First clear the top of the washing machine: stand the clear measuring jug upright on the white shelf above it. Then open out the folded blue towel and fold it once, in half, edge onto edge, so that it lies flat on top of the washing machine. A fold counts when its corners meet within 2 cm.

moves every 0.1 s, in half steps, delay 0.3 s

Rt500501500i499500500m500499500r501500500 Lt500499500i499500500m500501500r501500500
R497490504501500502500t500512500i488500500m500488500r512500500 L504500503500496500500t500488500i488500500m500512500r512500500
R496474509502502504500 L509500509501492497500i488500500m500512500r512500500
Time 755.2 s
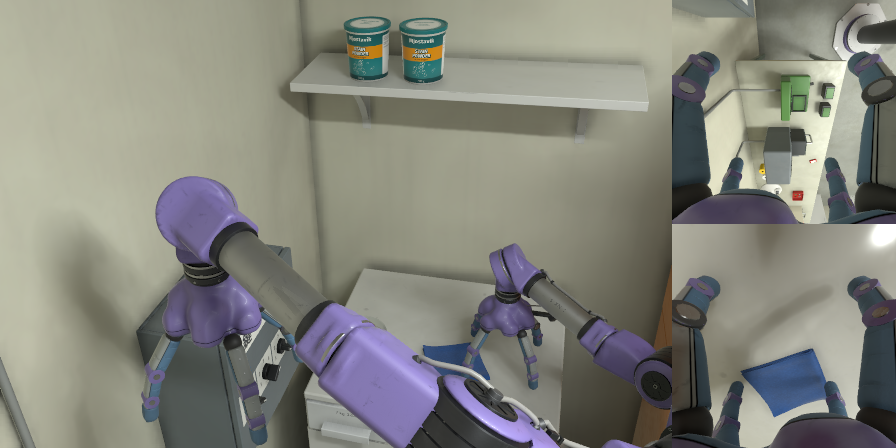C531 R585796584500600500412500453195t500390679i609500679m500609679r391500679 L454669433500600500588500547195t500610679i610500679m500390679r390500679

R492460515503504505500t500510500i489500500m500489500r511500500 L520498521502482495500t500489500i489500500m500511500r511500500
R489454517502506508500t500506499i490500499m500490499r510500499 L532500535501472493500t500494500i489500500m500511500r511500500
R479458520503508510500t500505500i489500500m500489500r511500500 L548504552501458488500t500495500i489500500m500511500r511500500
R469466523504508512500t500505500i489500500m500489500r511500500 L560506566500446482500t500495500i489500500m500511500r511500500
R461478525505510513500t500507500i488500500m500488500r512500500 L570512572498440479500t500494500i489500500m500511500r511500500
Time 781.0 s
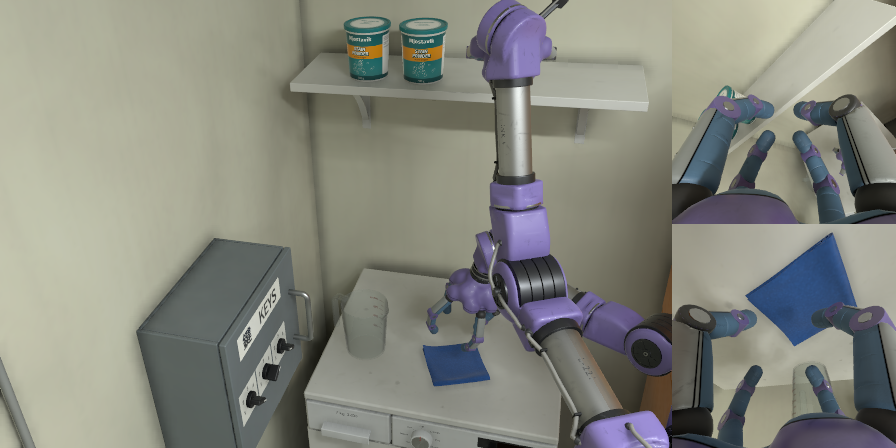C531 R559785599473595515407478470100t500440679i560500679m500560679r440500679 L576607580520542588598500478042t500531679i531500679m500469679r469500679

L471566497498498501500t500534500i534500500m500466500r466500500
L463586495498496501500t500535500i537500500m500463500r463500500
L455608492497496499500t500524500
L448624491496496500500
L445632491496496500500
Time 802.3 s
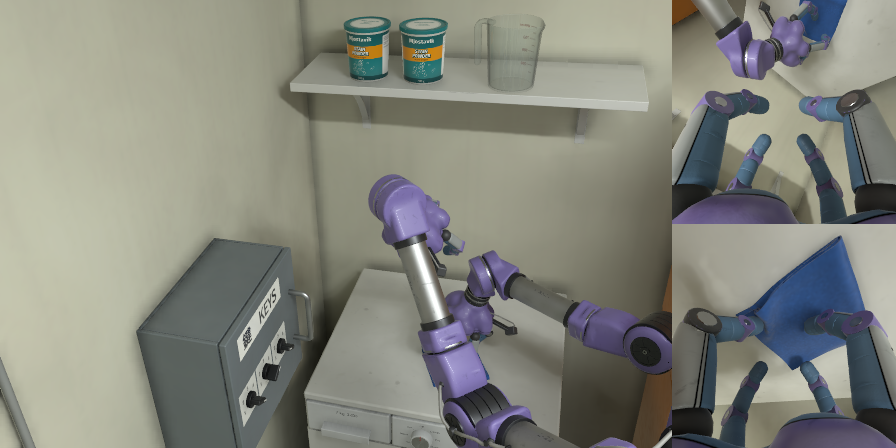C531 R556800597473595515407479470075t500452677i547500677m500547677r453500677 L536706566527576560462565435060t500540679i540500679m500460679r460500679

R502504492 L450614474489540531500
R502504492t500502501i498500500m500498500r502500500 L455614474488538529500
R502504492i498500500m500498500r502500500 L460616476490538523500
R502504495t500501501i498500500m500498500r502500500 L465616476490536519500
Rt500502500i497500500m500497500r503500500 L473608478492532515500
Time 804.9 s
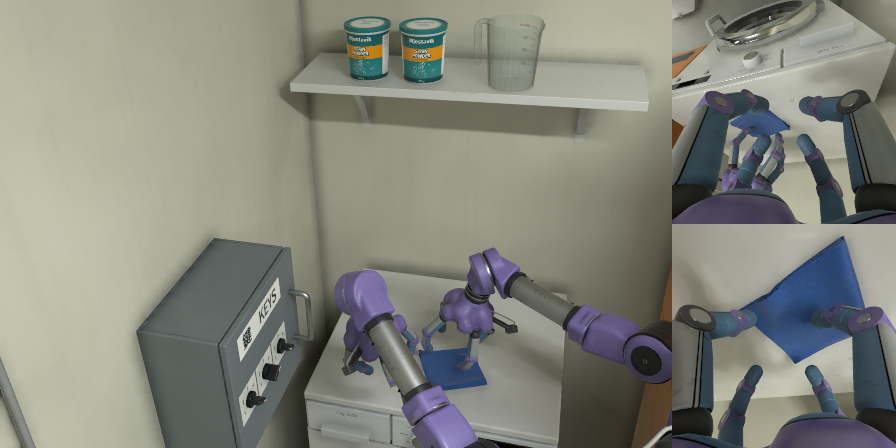C531 R555796594473595515407478470099t500440679i559500679m500559679r441500679 L512770552518594529405524480060t500540679i540500679m500460679r460500679

R494498501
R494502501
R494502501
R493502499
R493502499
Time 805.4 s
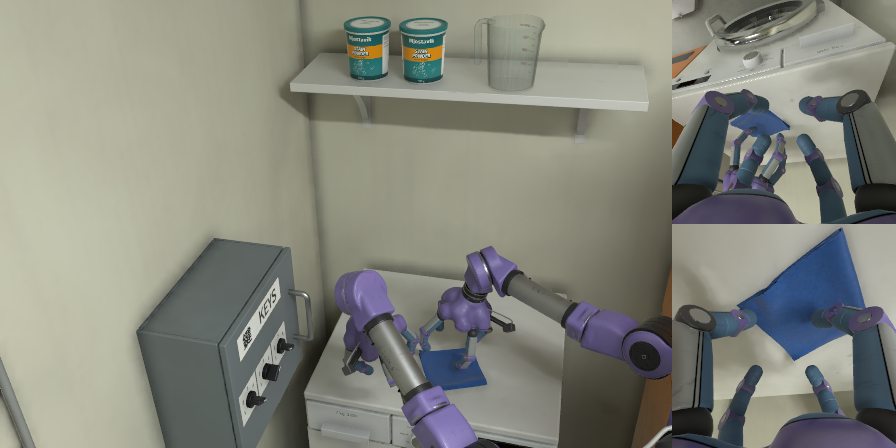C531 R553795595473595515407478470100t500440679i559500679m500560679r440500679 L512770552518594529405524480060t500540679i540500679m500460679r460500679

R496508500
R500514500
R502518499
R500514500
R500510500
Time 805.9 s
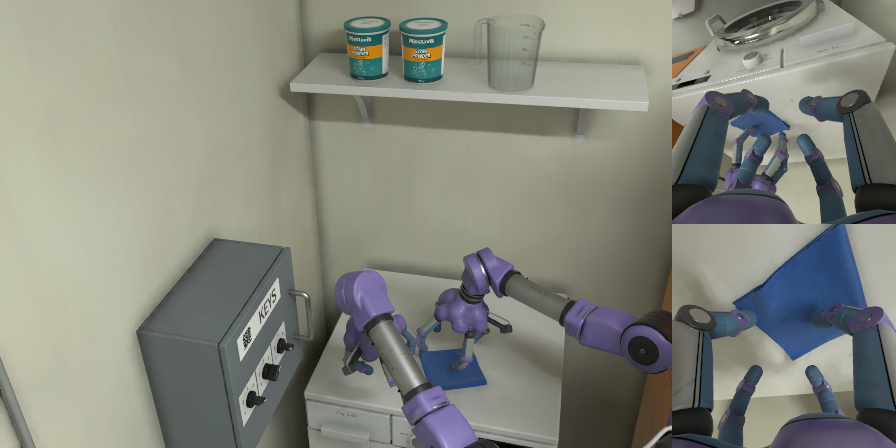C531 R552796595473595515407478470100t500440679i559500679m500560679r440500679 L512770552518594529405524480060t500540679i540500679m500460679r460500679

R500508500t500503500i498500500m500497500r503500500
R504508503t500504499i494500499m500494499r506500499
R506506503t500508499i488500498m500488498r512500498
R510506506t500511497i483500496m500483496r517500496
R514506509t500510498i485500497m500486497r514500497
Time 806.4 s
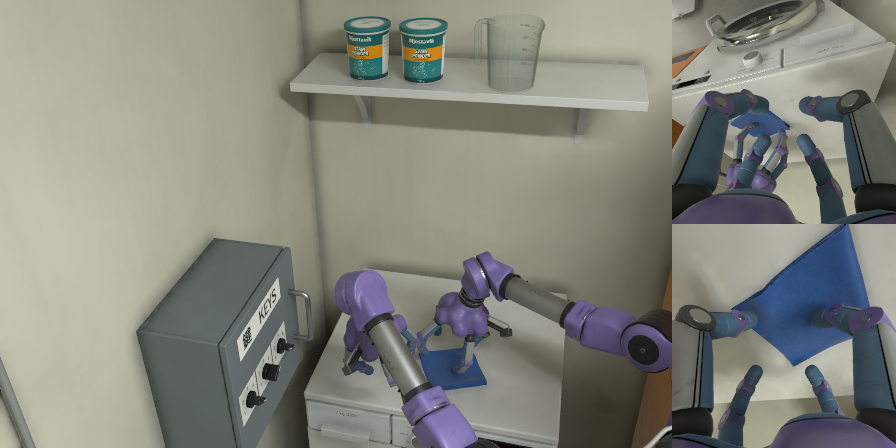C531 R552799595473595515407479470095t500443679i558500679m500558679r442500679 L512770552518594529405524480060t500540679i540500679m500460679r460500679

R518504513t500509498i488500497m500488497r512500497
R520502517t500496503i505500503m500505503r495500503
R519500519t500496503i504500503m500504503r496500503
R522502520t500497503i506500504m500506504r494500504
R525504521t500499500i499500500m500499500r501500500
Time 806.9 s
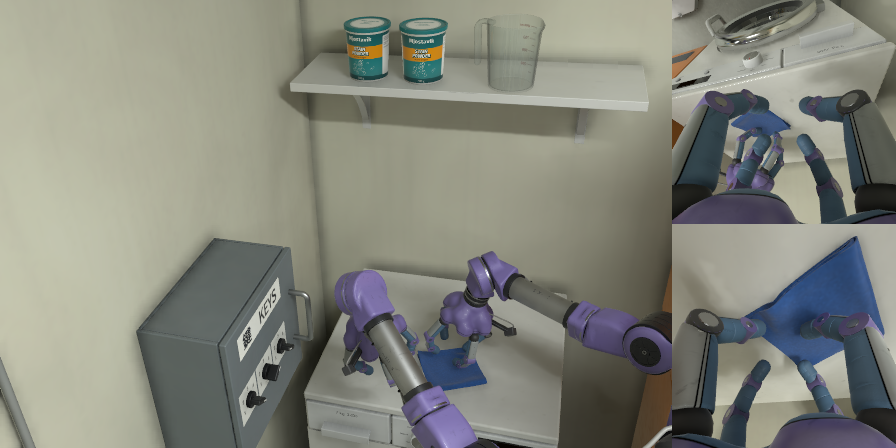C531 R556800597473595515407478470064t500457676i539500675m500540675r460500675 L512770552518594529405524480060t500540679i540500679m500460679r460500679

R526504523t500504499i491500498m500491498r509500498
R525504521t500508498i485499495m500484495r516500495
R524504519i486499496
R524504519t500506499i490500497m500490497r510500497
R521502518i495500499m500495499r505500499
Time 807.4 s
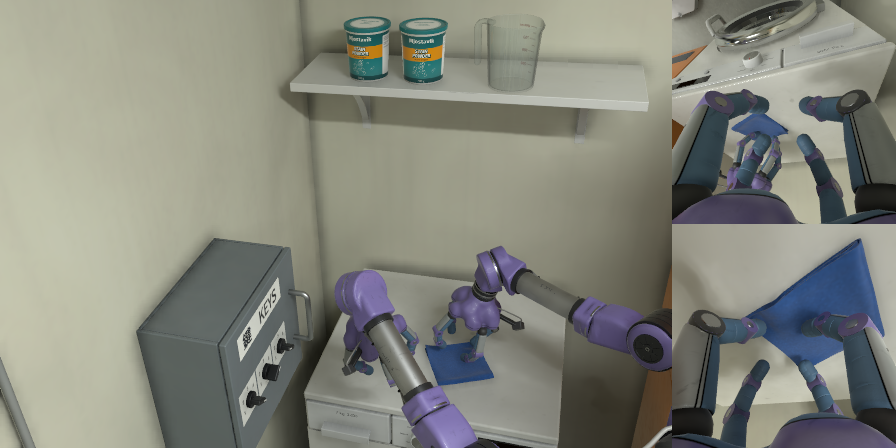C531 R562800602473595515407478470064t500457677i541501677m500541677r459500677 L512770552518594529405524480060t500540679i540500679m500460679r460500679

R517502516t500498504i507500505m500507505r493500505
R515502512t500493504i509500505m500509505r491500505
R512502510t500498502i502500502m500502502r498500502
R508504507t500498501i503500501m500503501r497500501
Rt500498502
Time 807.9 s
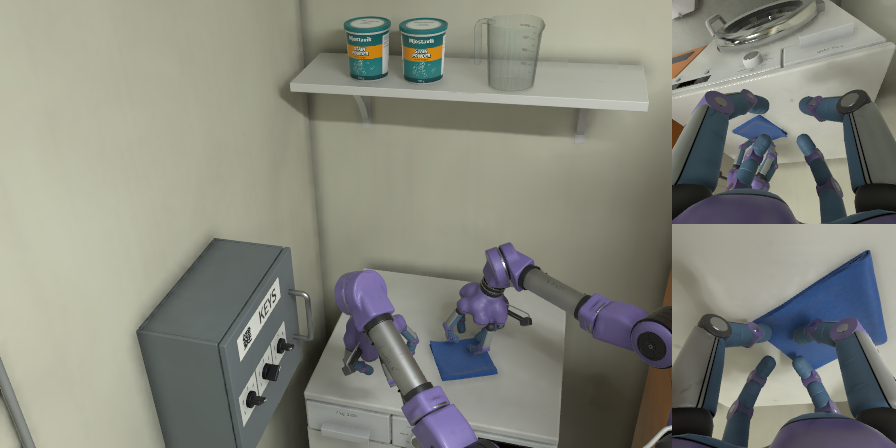C531 R567800607473595515407478470051t500464677i535500678m500535678r465500678 L512770552518594529405524480060t500540679i540500679m500460679r460500679

hold
Rt500496502i502500501
Ri502500501
Rt500495502i502500501
R500504500498500501500t500492502i505500501m500503500r497500500
R504502503496500502500t500491502i506500501
R508502507495500503500t500488502i509500500m500505500r495500500
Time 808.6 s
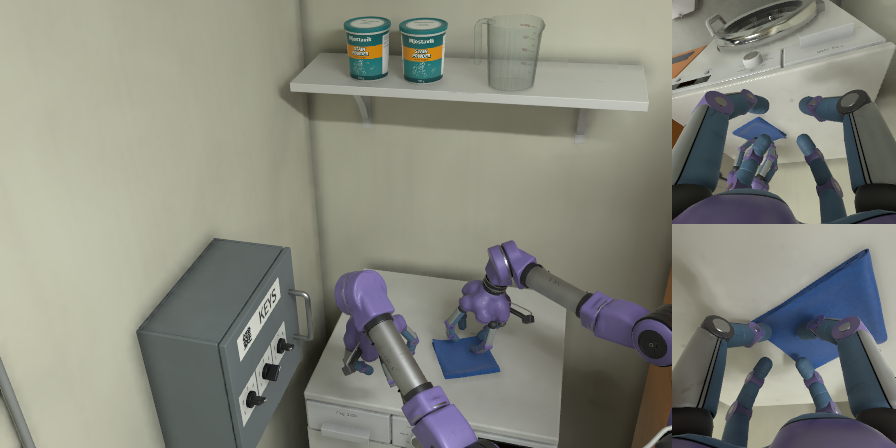C531 R568800608473595515407478470053t500464678i537500679m500538679r462500679 L512770552518594529405524480060t500540679i540500679m500460679r460500679

R508502507t500489501i506500500
R506504508t500487501i505500499m500506500r494500500
R506504506t500488501i502500500
R506504508500500500500t500487501i503500500m500506500r494500500
R508506507
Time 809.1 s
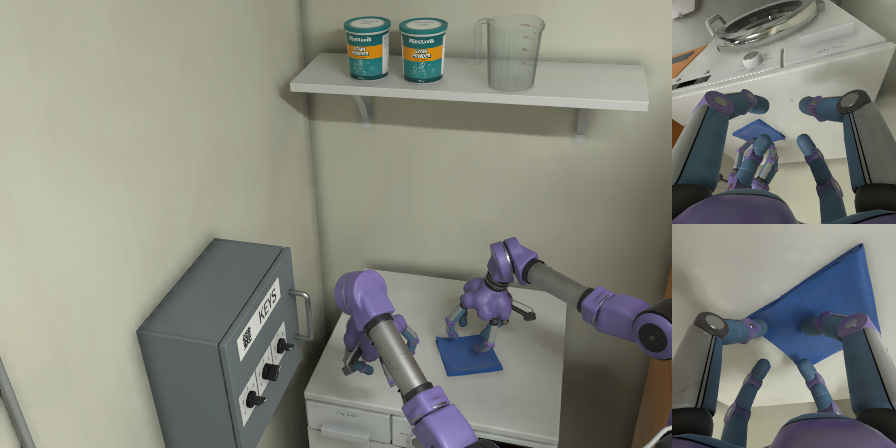C531 R569799609472595513407477471068t500455679i545500679m500543679r457500679 L512770552518594529405524480060t500540679i540500679m500460679r460500679

R508506507t500489501i505500500m500505500r495500500
R508506507
R506504506t500489501i506500500m500505500r495500500
R506506506t500491501m500504500r496500500
R506506506t500490501i506500500m500506500r494500500
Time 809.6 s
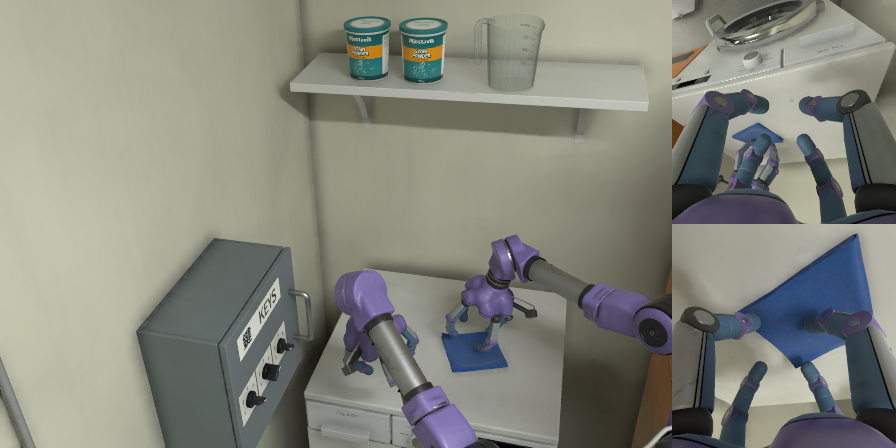C531 R571799612472595513407477471086t500445678i550500679m500550679r450500679 L512770552518594529405524480060t500540679i540500679m500460679r460500679

R508506507i504500500
R508506507t500491501i505500500m500506500r494500500
R508506507i504500500m500504500r496500500
R505506504500500500500
R503508501504500498500t500495501
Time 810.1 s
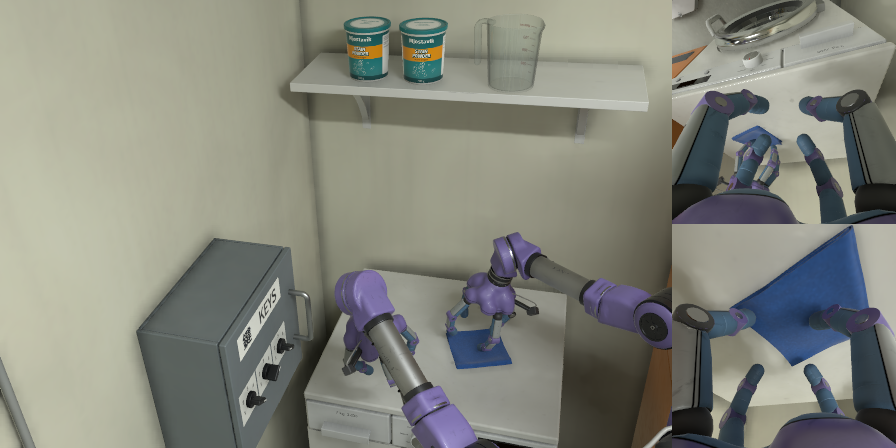C531 R572798614473595513407477471099t500438679i557500679m500557679r443500679 L512770552518594529405524480060t500540679i540500679m500460679r460500679

R501510497508500498500t500497501
R500510496508500498500t500499500
R500510496505500497500t500503500i497500500m500497500r503500500
R500510496t500505500
R501510493t500510500i496499501m500495500r505500500
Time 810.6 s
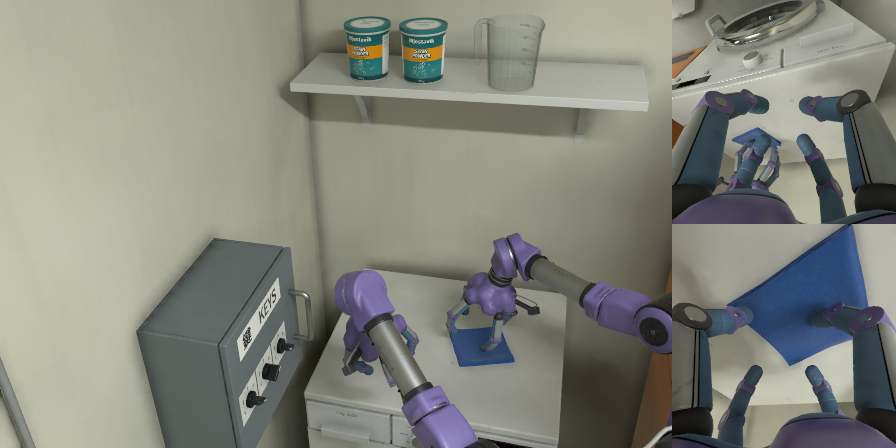C531 R573799614474595517407480470105t500435679i559501679m500560679r440500679 L512770552518594529405524480060t500540679i540500679m500460679r460500679

R501510493t500504499i495499500m500494499r506500499
R501510493503500501500t500508498i488499498m500487497r513500497
R501508493t500510498i484499497m500482496r518500496
R501508493t500510498i486499497
R501506493t500508499i489499498m500489498r511500498
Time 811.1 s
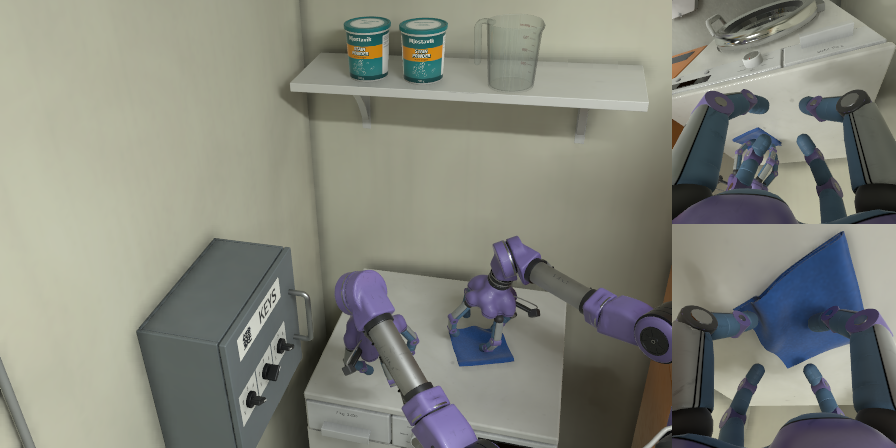C531 R573799613476595518406482470092t500443679i553501678m500554678r446500678 L512770552518594529405524480060t500540679i540500679m500460679r460500679

R501504493t500507499i492500498m500492499r508500499
R501502493t500506499i493500499m500493499r507500499
R501502493502500499500t500503501i498500501m500497501r503500501
R501502493t500498503i510500504m500510504r490500504
R501502493t500498503i508500504m500508504r492500504
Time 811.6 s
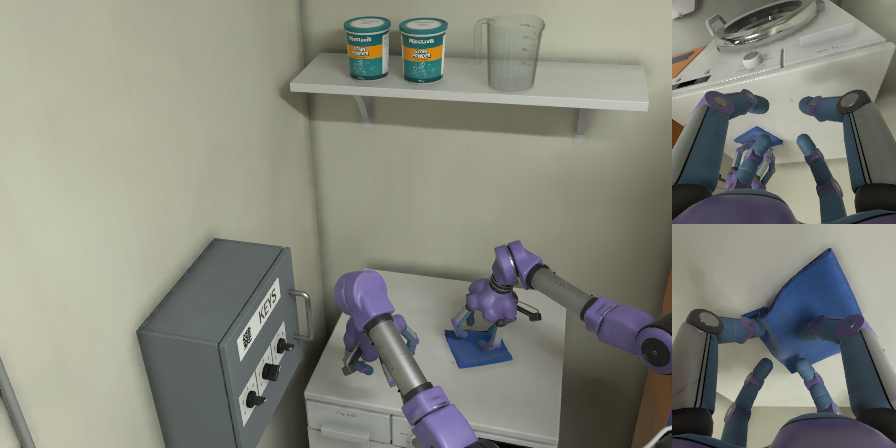C531 R574800611475595519407482469057t500457676i534500674m500534675r466500675 L512770552518594529405524480060t500540679i540500679m500460679r460500679

R501504493t500500502
R502506492500500500500t500503501i500500502m500498501r502500501
R502506492502500499500t500504501
R501506493t500501500i502500501m500499500r501500500
R500506496t500504499i496499499m500493498r507500498
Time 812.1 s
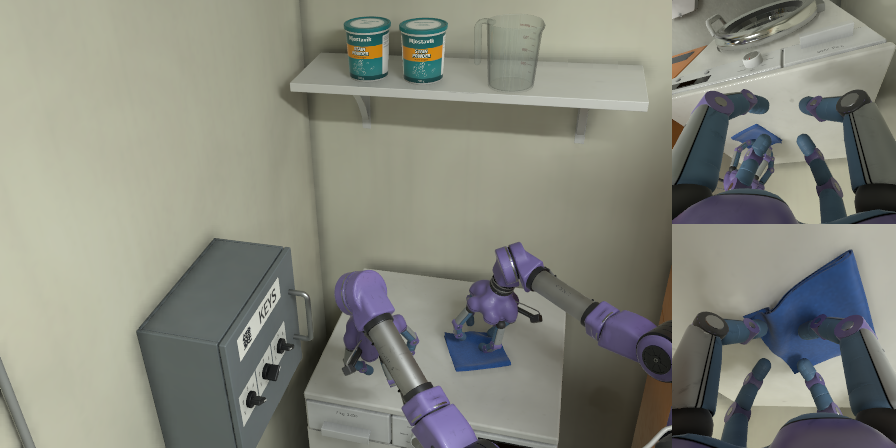C531 R574800610476595520406483469063t500458678i538500677m500541678r460500678 L512770552518594529405524480060t500540679i540500679m500460679r460500679

Rt500508496i490499496m500487495r513500495
Rt500510496i488499495m500485494r515500494
Rt500507498i491500497m500490496r510500496
Rt500502500i497500500m500497500r503500500
Rt500498501i502500502m500503502r497500502
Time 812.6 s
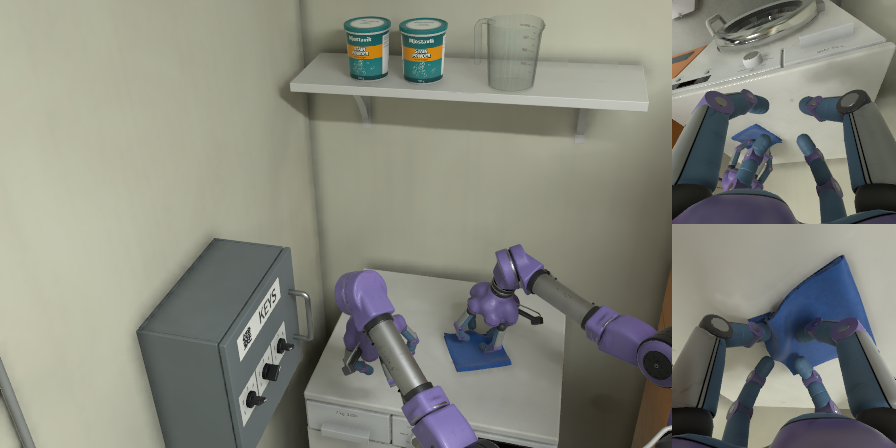C531 R574801609477595521406484469040t500468675i528500674m500528675r472500675 L512770552518594529405524480060t500540679i540500679m500460679r460500679

R500500500t500498502i504500503m500504503r496500503
Rt500498502m500504503r496500503
Rt500498502i504500502m500504502r496500502
Rt500499501m500502501r498500501
hold
Rt500499501m500501501r499500501
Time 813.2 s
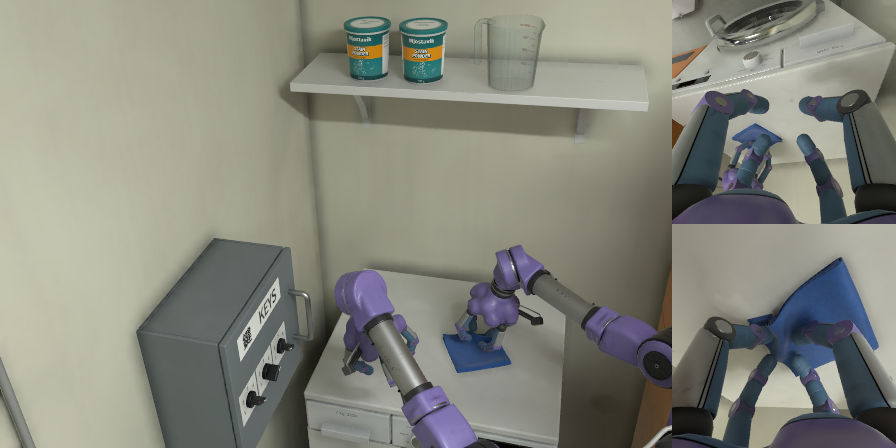C531 R574801609476595521406484469040t500469677i527500676m500529677r471500677 L512770552518594529405524480060t500540679i540500679m500460679r460500679

R500502500502500499500i502500502
R499500498507500496500m500501501r499500501
R498498496512500493500
R497498495516500492500
R497496495518500491500
R497498495514500493500
R498498496511500494500
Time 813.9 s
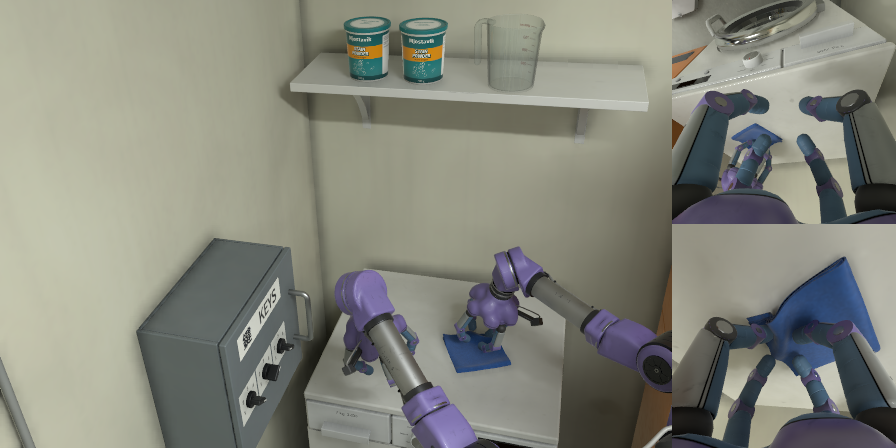C531 R574800609479594525406487468043t500468678i529500677m500531678r469500678 L512770552518594529405524480060t500540679i540500679m500460679r460500679

hold
R500500500
hold
hold
R501502497
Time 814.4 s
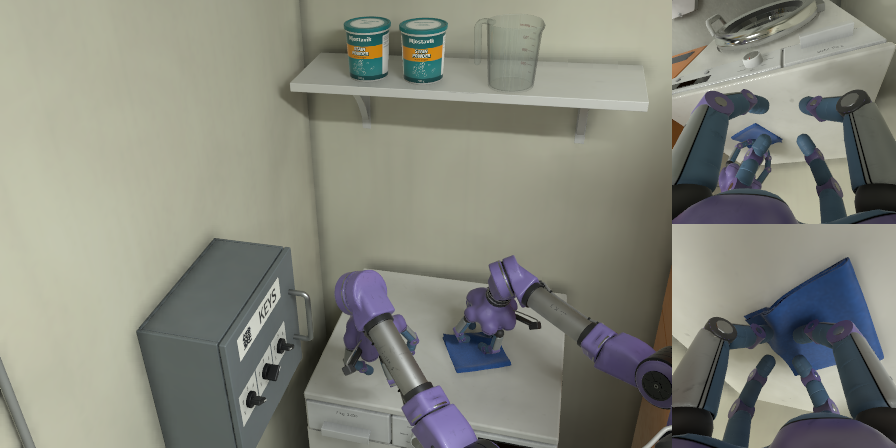C531 R574800608484592535406496467043t500468678i529500678m500531678r469500678 L512770552518594529405524480060t500540679i540500679m500460679r460500679

R502502495502500499500t500499500m500501500r499500500
R501502493504500498500t500500501i503500501m500501501r499500501
R501502493t500503501i501500502m500499501r501500501
R501502493503500496500t500502500i498500500m500497499r503500499
R501502493t500502500i501500501m500498500r502500500
R500502496502500499500t500501500
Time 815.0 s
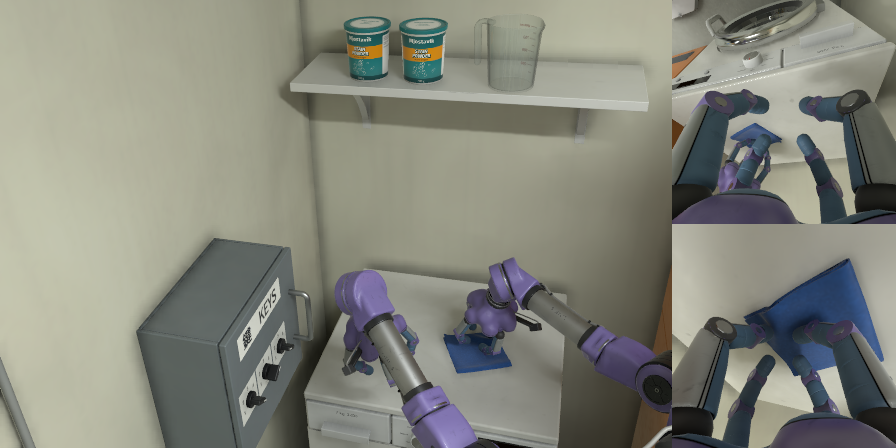C531 R574800607485592537406497467044t500468679i529500678m500532679r468500679 L512770552518594529405524480060t500540679i540500679m500460679r460500679

hold
Ri504500502
hold
Ri505499502
R500496500t500488500i518499502m500512500r488500500
R500486500t500480500i530499501m500520500r480500500
R501482502498496501500i532500500
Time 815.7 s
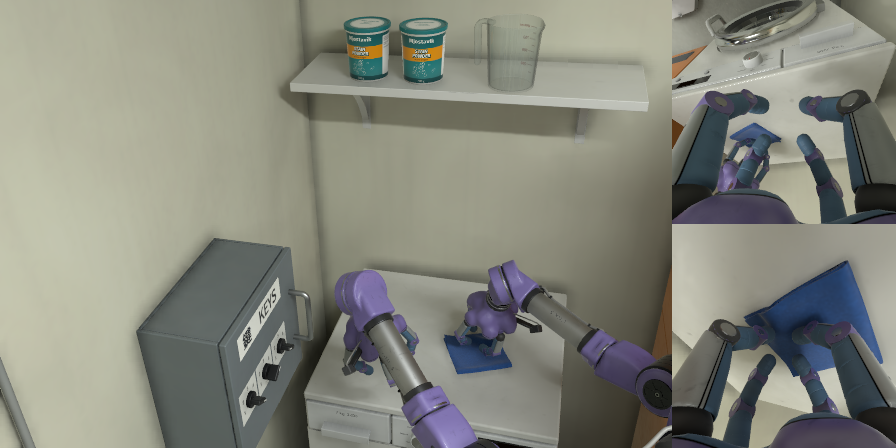C531 R574800606486591538406499467040t500470679i528500678m500530679r470500679 L512770552518594529405524480060t500540679i540500679m500460679r460500679

R501488506496490500500i526500499
R503496510494484501500i517500499
R502498512494478501500i510500500
R505500513491476500500i504500501
R503500514491474500500i499500501
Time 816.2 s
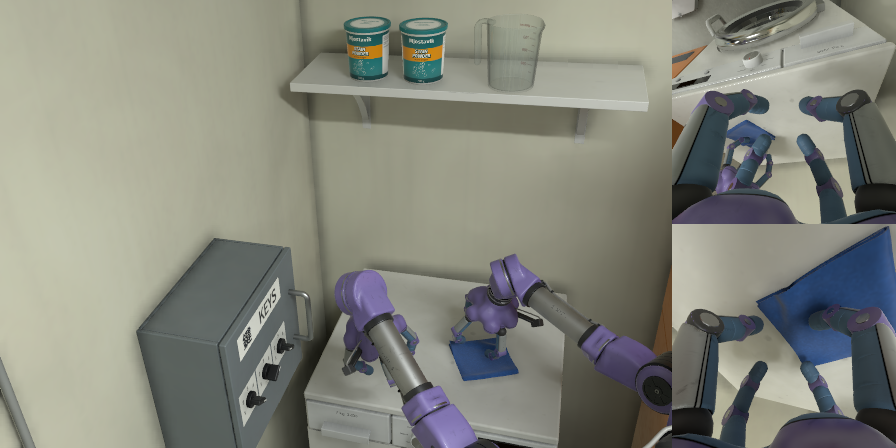C531 R575797607484592535407498463078t500451679i558500678m500549679r451500679 L512770552518594529405524480060t500540679i540500679m500460679r460500679

R503500514489474501500i496499502
R503500514489474501500i493499501
R503498514490474503500i492499501
R502498512492476502500i491500500
R503498510494480501500i493500500
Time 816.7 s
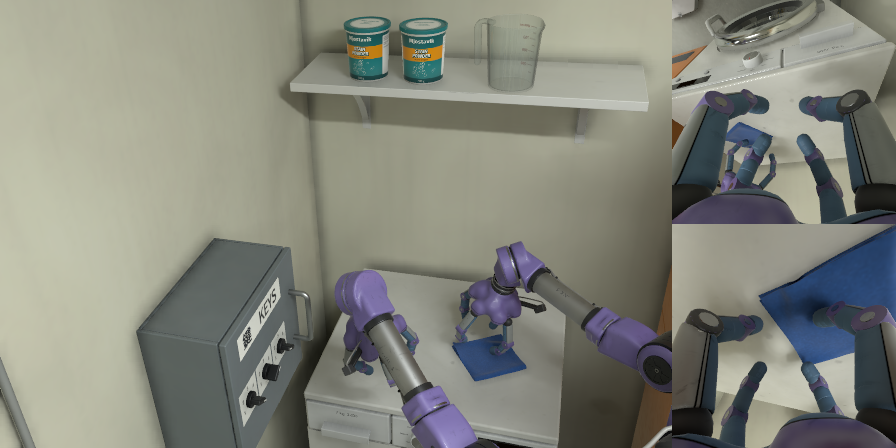C531 R575797610477595522419493442080t500450679i560500679m500550679r450500679 L512770552518594529405524480060t500540679i540500679m500460679r460500679

R502498508494486501500
R500498504496492502500
hold
hold
hold
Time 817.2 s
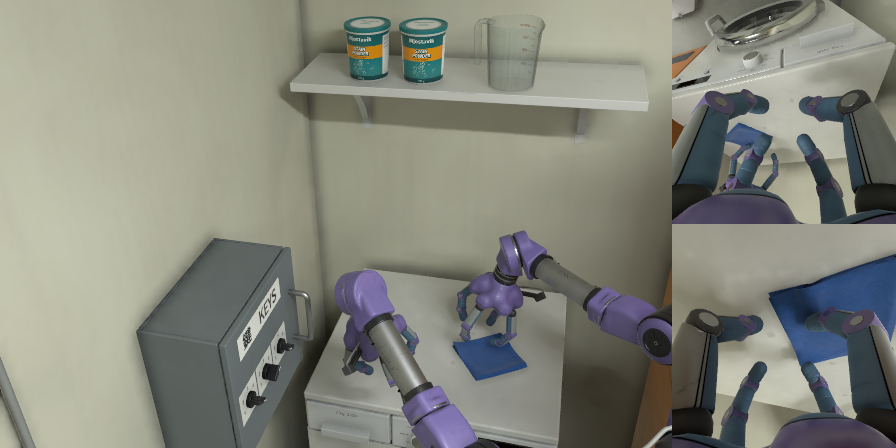C531 R575797612473596512429489430080t500450679i551500679m500550679r450500679 L512770552518594529405524480060t500540679i540500679m500460679r460500679

R504500498499496498500t500493500i506500500m500507500r493500500
R507500492496490497500
R511498487496486497500
R514500484495484496500
R514500484495484496500
R510498485495486496500
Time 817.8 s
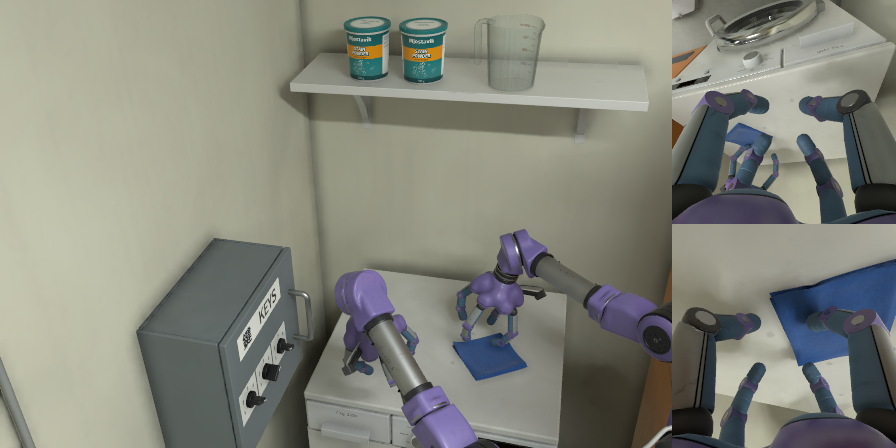C531 R576796611473596509433488427091t500444679i555500679m500555679r445500679 L512770552518594529405524480060t500540679i540500679m500460679r460500679

R508504489496490497500
R503512494500494500500
R503518496503496501500
R501518497
R499512498502500499500
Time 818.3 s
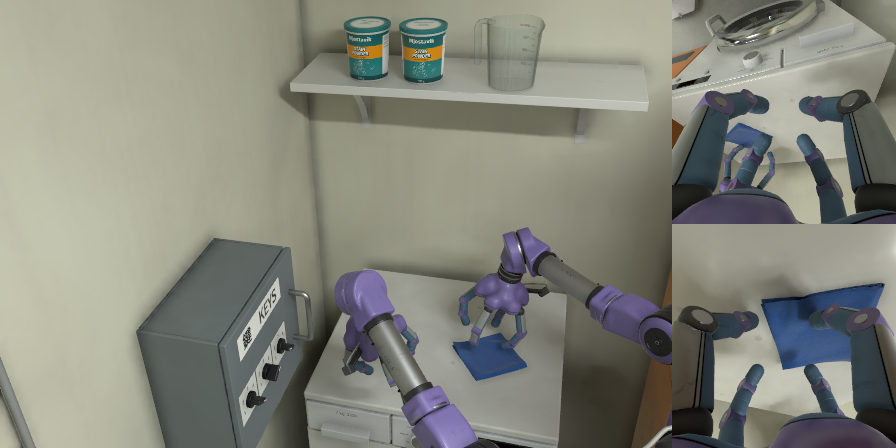C531 R579797607475597504441488420093t500443679i556500679m500557679r444500679 L512770552518594529405524480060t500540679i540500679m500460679r460500679

Ri502500500
hold
Ri503500501
Ri504500502
R500506500498500501500t500503499i499500500m500496499r504500499
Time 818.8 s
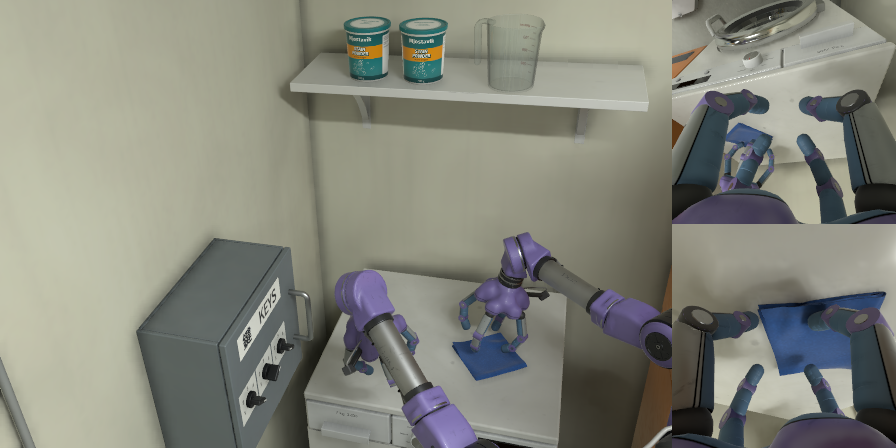C531 R579799607476597505442489419093t500443679i554500678m500557679r443500679 L512770552518594529405524480060t500540679i540500679m500460679r460500679

R502506499494500501500t500506498i494500499m500492498r508500498
R504506500491500500500t500501500i500500501m500499500r501500500
R505502497t500503500i496500500m500496499r504500499
R504502495t500502501i499500502m500497501r502500501
R506504494t500504501i497500501r504500501
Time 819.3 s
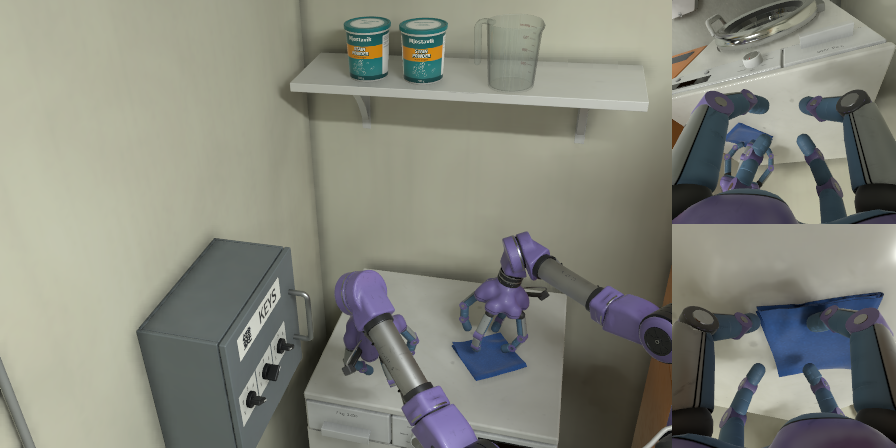C531 R580800606476597502443487419085t500447678i551500677m500552678r448500678 L512770552518594529405524480060t500540679i540500679m500460679r460500679

R505502497t500504500i498500501m500497501
R504502495t500505500i498500501m500496500r504500500
R504502495503500501500t500505500i497500501m500495500r505500500
R504504495t500504500i497500501m500495500r505500500
R503502496i499500500m500498499r503500499
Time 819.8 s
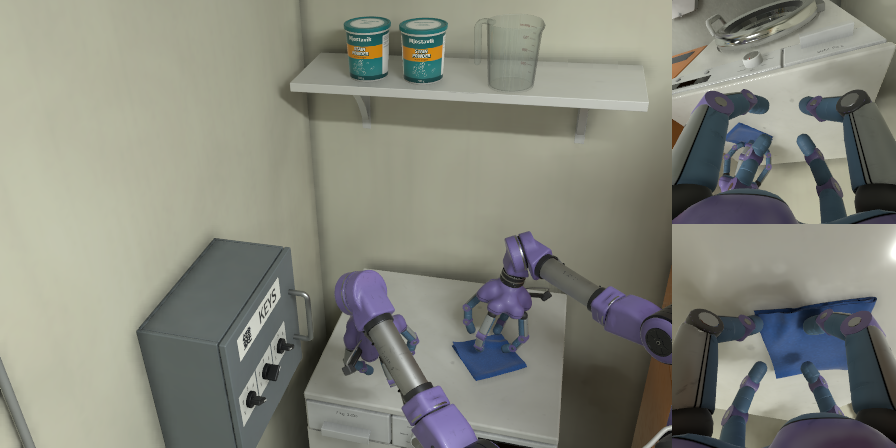C531 R581800605476597500442486419076t500452679i546500678m500548679r452500679 L512770552518594529405524480060t500540679i540500679m500460679r460500679

R502502499t500505499i494500499m500493498r508500498
Rt500505498i493500498m500493498r508500498
R500502500
Rt500503499i496500499m500495499r504500499
Rt500501500i499500500m500498500r501500500
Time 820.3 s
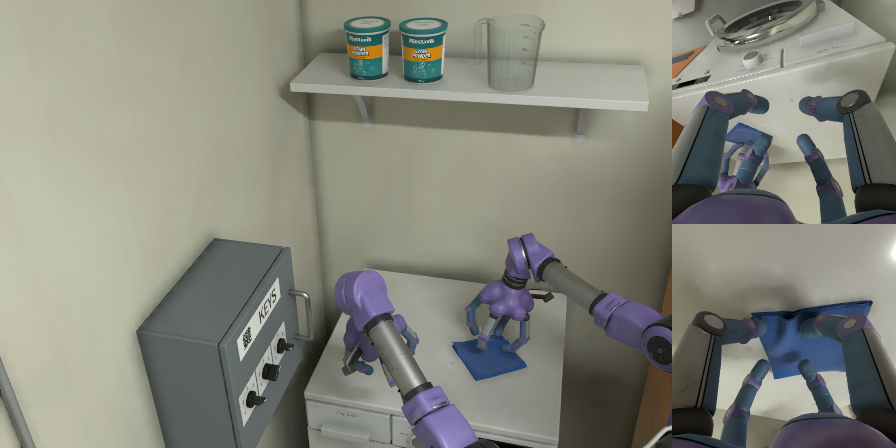C531 R582800605476597501443487419064t500458678i540500678m500542677r459500678 L512770552518594529405524480060t500540679i540500679m500460679r460500679

Rt500500501i501500501m500500501r499500501
hold
Rt500501500i500500501r501500500
R501500502t500505499i494500498m500494498r506500498
R504502503502500499500t500507498i492500497m500491497r509500497
R504502500i492500497
R504502495504502498500t500504499i494500498m500494498r506500498
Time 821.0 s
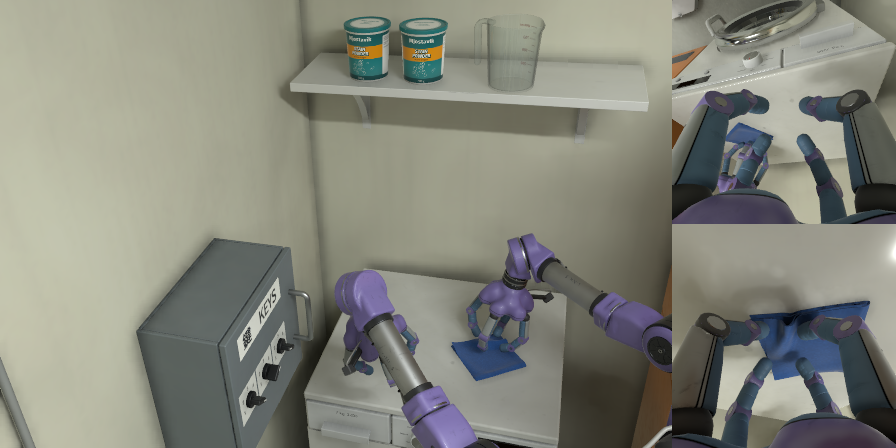C531 R582800605475597501443487419057t500461678i536500677m500537678r463500678 L512770552518594529405524480060t500540679i540500679m500460679r460500679

R504500495t500503499m500496499r504500499
R504502495503500496500t500503500i497500500
R505502497m500498500r502500500
R504500495504500498500t500502500i498500500m500498500r502500500
R506500494505500497500t500502500i497500500m500498500r503500500
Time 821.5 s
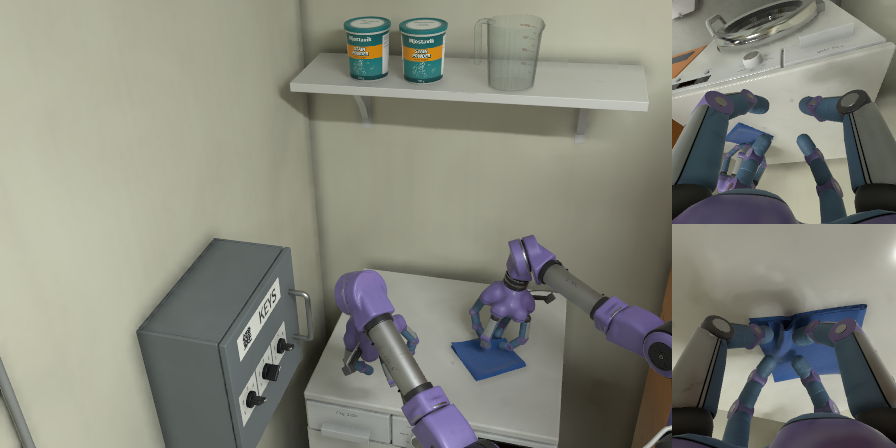C531 R583801604477597504442489420039t500469676i527500674m500527674r473500674 L512770552518594529405524480060t500540679i540500679m500460679r460500679

R506502494505500497500t500502500m500497500
R504502495506500499500t500502500r502500500
R506502494t500503500i498500500m500497500r502500500
R504500495502500499500i497500500r502500500
R504498498501500497500t500502500m500498500r503500500
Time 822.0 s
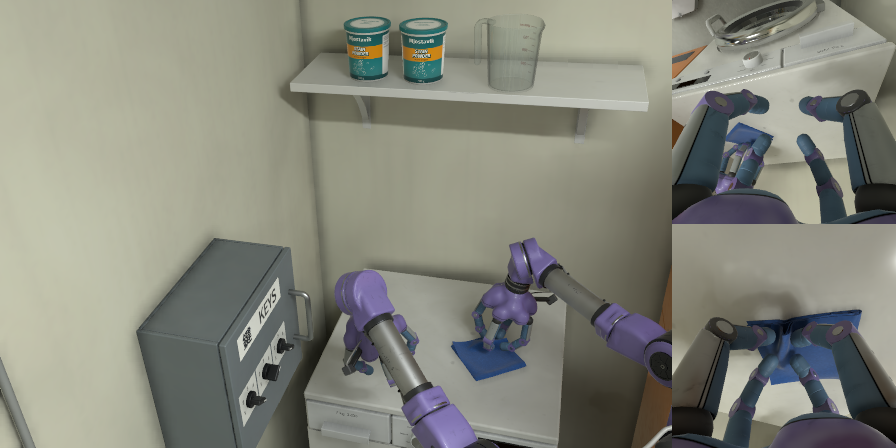C531 R584801603479597507442493419034t500472676i524500674m500525674r476500674 L512770552518594529405524480060t500540679i540500679m500460679r460500679

R505498497500500496500t500502499i497500499m500497499r503500499
R505500497498500496500t500503499i497500499r503500499
R504500498496500497500
R504498498496500497500
R502498499496502497500m500499500r501500500
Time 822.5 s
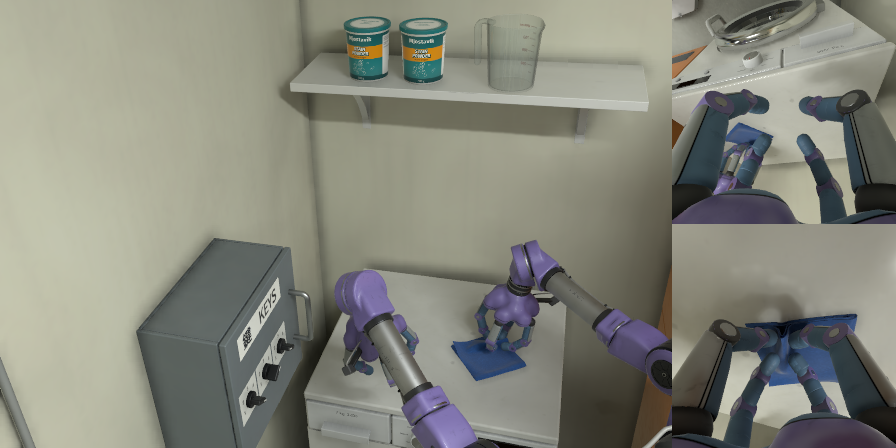C531 R586801602480598509442496419027t500475676i521500674m500521674r479500674 L512770552518594529405524480060t500540679i540500679m500460679r460500679

R503498501495502496500i499500500m500498500r501500500
R503498501494500497500
R503498501494500497500t500501500r501500500
R504500500496500497500r501500500
R503500501501500497500i499500500
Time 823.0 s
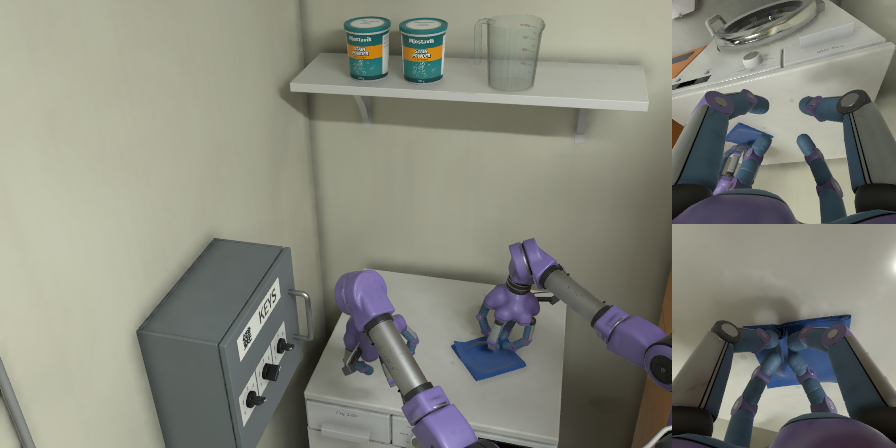C531 R587801602483598506441495420022t500477675i519500673m500519674r481500674 L512770552518594529405524480060t500540679i540500679m500460679r460500679

Rt500501500m500499500r501500500
Rr501500500
Ri499500500
Rt500501500m500499500r501500500
Ri499500500r501500500
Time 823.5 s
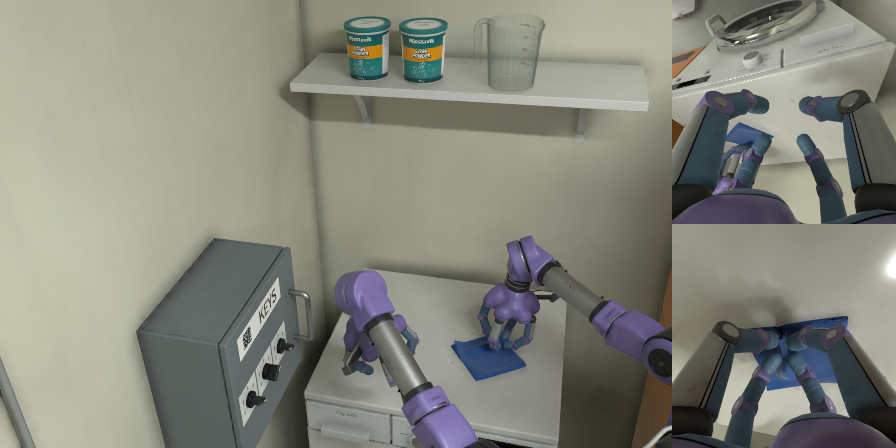C531 R587801602485599504441494420019t500479675i517500674m500518674r482500674 L512770552518594529405524480060t500540679i540500679m500460679r460500679

hold
Rt500501500i499500500m500499500r501500500
Ri499500500r501500500
Rm500499500
Rt500505498i493500497m500493497r507500497
R500502500t500510495i486500492m500486492r514500492
R500504500t500510495i486500492m500486492r514500492
R500506500t500508496r512501493
Ri488499493
Rt500508496m499489493
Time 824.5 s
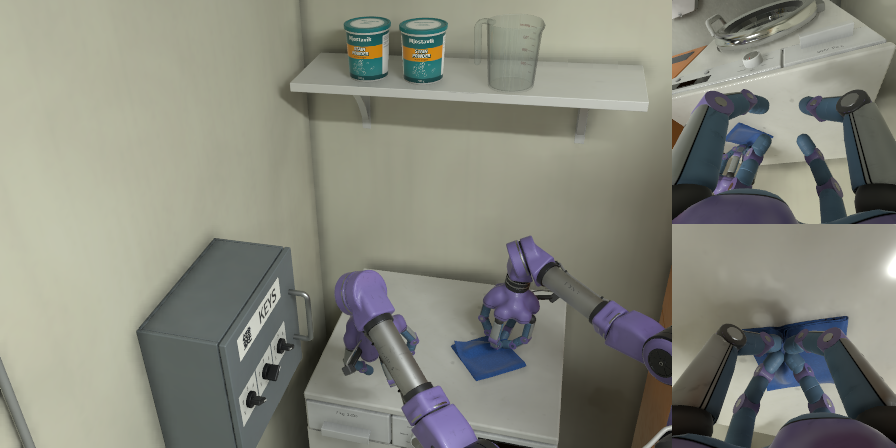C531 R587801602485599504441494420008t500484673i512501672m501512672r489498671 L512770552518594529405524480060t500540679i540500679m500460679r460500679

Ri487499493
Rm499488493
R500502500r509502495
Rt500508496
Rm499487493
Ri486499492r510503494
Rt500509495
Rm499487492
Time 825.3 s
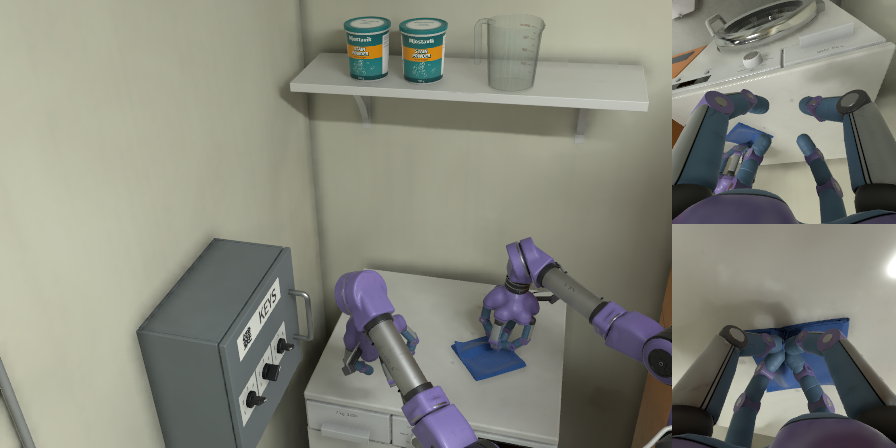C531 R587802602485599504441494420006t500485674i512502673m501511673r491497671 L512770552518594529405524480060t500540679i540500679m500460679r460500679

R500496500
R499482498i485498492m499486492r511503494
R496468497
R494458497t500510495i485498491
R492456498m499485491r511503493
R493458495t500511494i484498490
R495466496i484498490r512503492
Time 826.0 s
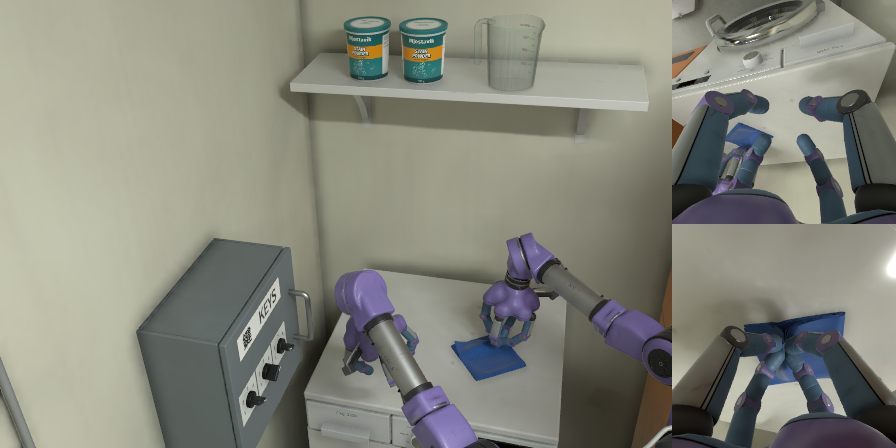C531 R587797602485599504441494420007t500485675i512502674m501511674r491497672 L512770552518594529405524480060t500540679i540500679m500460679r460500679

R497480499
hold
hold
hold
R497486499500504500500
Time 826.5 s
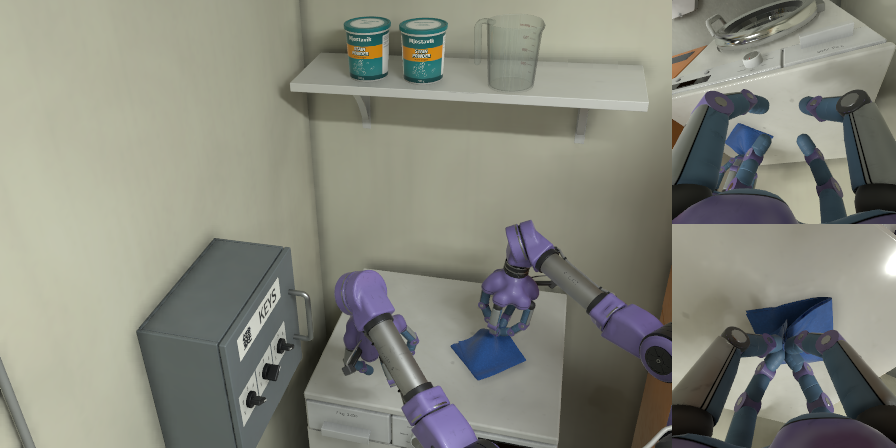C531 R586789601485599504441494420006t500486675i512502674m501511674r491497672 L512770552518594529405524480060t500540679i540500679m500460679r460500679

R492470498497508499500
R486450496496514500500
R485438497496518500500
R482428496496522500500
R478424493494524501500
R472422494493526504500
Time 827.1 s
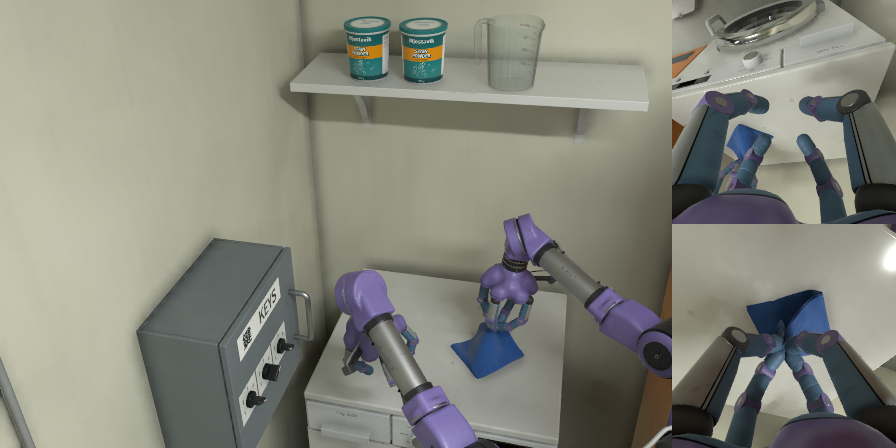C531 R584782600486599503435493424006t500486675i512502674m501511674r491498672 L512770552518594529405524480060t500540679i540500679m500460679r460500679

R468424494494530506500
R459424495493534508500
R452426494494538510500
R447428494493540513500
R443430491494542514500
